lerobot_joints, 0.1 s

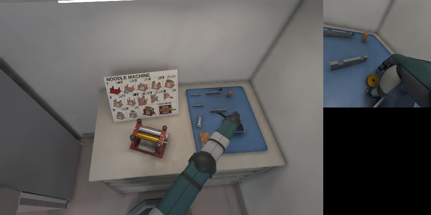R joints 75 81 38 22 19, 290 -760 19, 21 0 -98, -1 -100 0, 33, tips 15 13 124, 15 77 125, 6 43 74. Torso joints 657. Base. Camera 102 -115 1012, 43 -30 -85, -57 -82 0
{"j1.pos": 75.0, "j2.pos": 80.6, "j3.pos": 38.4, "j4.pos": 22.3, "j5.pos": 19.4, "grip.pos": 34, "thumb_x.pos": 14.9, "thumb_y.pos": 12.8, "thumb_z.pos": 124.4, "index_x.pos": 14.8, "index_y.pos": 77.3, "index_z.pos": 125.3, "middle_x.pos": 6.3, "middle_y.pos": 43.3, "middle_z.pos": 74.0, "t1.pos": 657.2, "forward.pos": 0.0, "left.pos": 0.0, "turn_left.pos": 0.0}

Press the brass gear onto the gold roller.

{"j1.pos": 75.0, "j2.pos": 80.6, "j3.pos": 38.6, "j4.pos": 22.1, "j5.pos": 19.3, "grip.pos": 33, "thumb_x.pos": 14.8, "thumb_y.pos": 11.4, "thumb_z.pos": 124.4, "index_x.pos": 14.8, "index_y.pos": 72.4, "index_z.pos": 125.3, "middle_x.pos": 6.3, "middle_y.pos": 43.4, "middle_z.pos": 73.7, "t1.pos": 657.2, "forward.pos": 0.0, "left.pos": 0.0, "turn_left.pos": 0.0}
